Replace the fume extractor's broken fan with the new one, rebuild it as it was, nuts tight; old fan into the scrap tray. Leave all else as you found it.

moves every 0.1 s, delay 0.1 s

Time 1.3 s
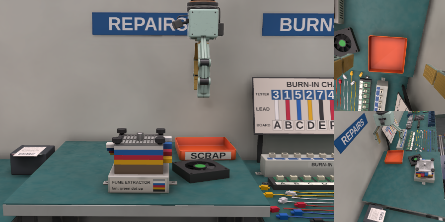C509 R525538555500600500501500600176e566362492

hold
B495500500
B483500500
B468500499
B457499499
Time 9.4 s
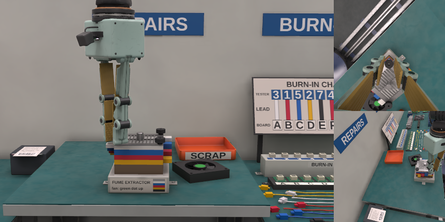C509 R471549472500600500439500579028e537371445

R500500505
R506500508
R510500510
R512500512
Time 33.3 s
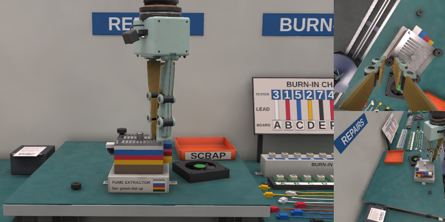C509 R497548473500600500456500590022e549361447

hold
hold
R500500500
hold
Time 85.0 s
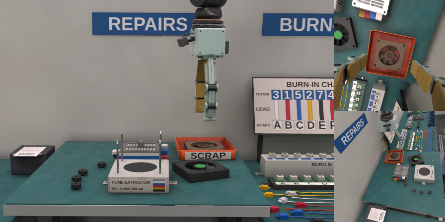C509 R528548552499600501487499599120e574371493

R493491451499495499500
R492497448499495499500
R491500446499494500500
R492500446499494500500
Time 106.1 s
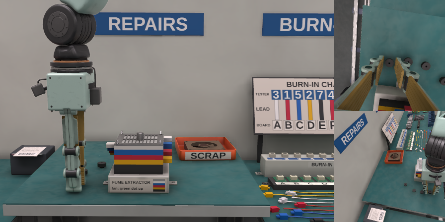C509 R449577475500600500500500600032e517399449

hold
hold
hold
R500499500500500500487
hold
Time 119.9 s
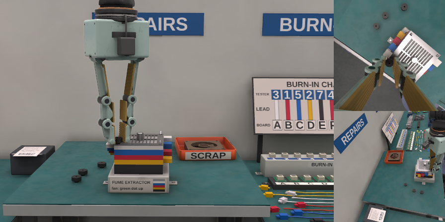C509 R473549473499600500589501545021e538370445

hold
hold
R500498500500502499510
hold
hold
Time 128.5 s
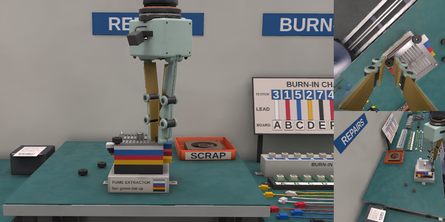C509 R497549473500600500441500581022e549362448

R500501500500524500505
R500501500500509500500
hold
hold
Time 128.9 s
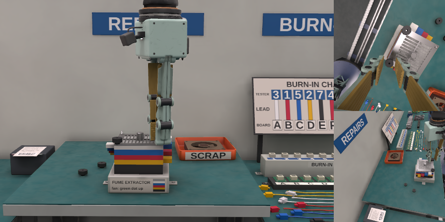C509 R497549473500600500468500595030e549362448

hold
R499499500
R494499498
R490499496
R492500495
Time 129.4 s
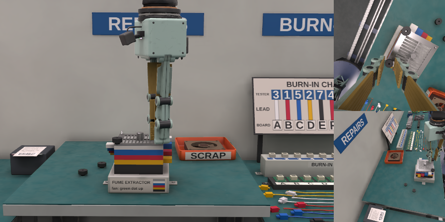C509 R496549473500600500468500595027e548362447

R499500496
R507500499
R514500502
R517500503
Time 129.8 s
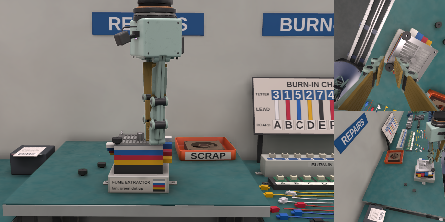C509 R494549472500600500467500595028e548362446

R516500504
R509500506
R502499508
R493500505
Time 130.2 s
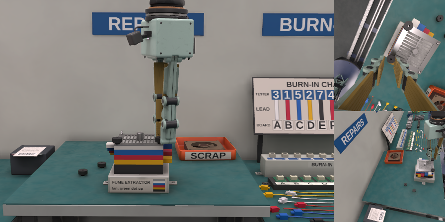C509 R500549474499600500467500595028e550361448

R487500499
R482500497
R485500496
R491500494
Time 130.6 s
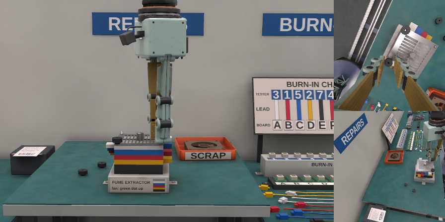C509 R496549474501600499467501595028e548362448

R498500493
R508500496
R513500501
R516500504
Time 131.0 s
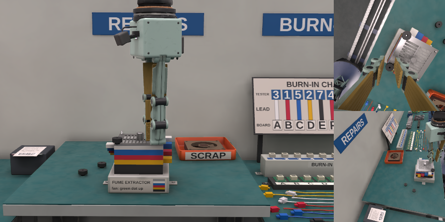C509 R494549472500600500467500595028e548362446

R516500504
R510500506
R501500508
R492500504
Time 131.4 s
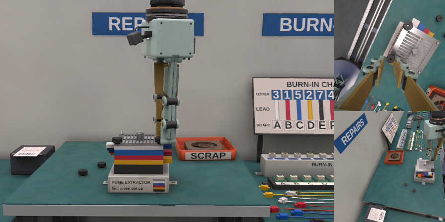C509 R500549474499600500467500595028e550361448

R487500499
R484500497
R484500496
R490500494
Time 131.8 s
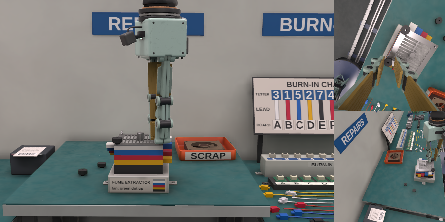C509 R496549474501600499467501595028e548362448

R499500492
R508500496
R513500502
R517500503
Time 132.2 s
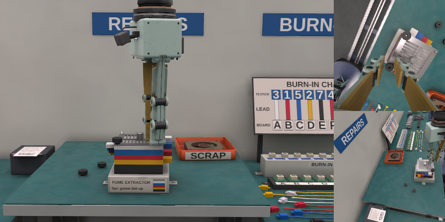C509 R494549472500600500467500595028e548362446

R516500504
R509500506
R501500508
R492500505
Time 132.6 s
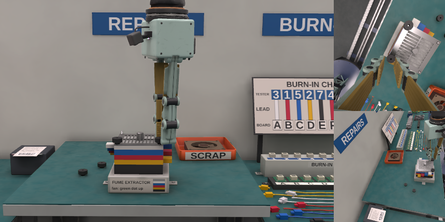C509 R500549474499600500467500595028e550361448

R487500499
R482500497
R484500497
R489500499
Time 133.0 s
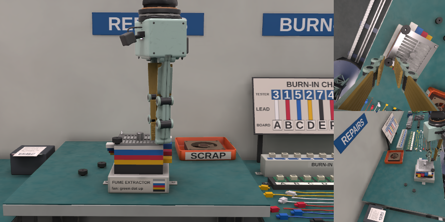C509 R496549474501600499467501595028e548363448

hold
hold
R500500497
R503500493
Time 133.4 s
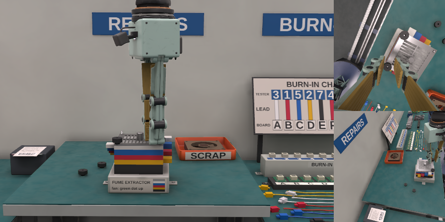C509 R493549473501600499468501595028e547363447

R508500495
R513499502
R517499504
R515499504
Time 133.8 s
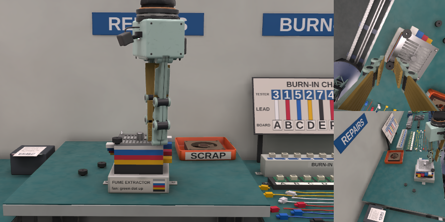C509 R496549472500600500467500595027e548362447

R509500506
R501500508
R493500505
R487500499
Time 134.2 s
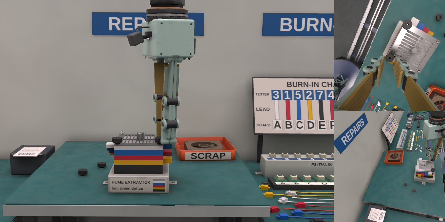C509 R500549475500600500468500595028e550361449

R482500497
R482500496501500501500
R489500493
R497501492
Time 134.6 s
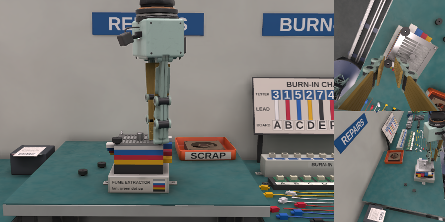C509 R495549473502600499467501594028e547363448

R507500495
R513500502
R517500504
R517500505
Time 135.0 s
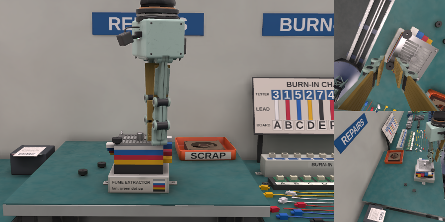C509 R496549472499600501467499594027e548362447

R509500507
R501500508
R493501504
R490500498
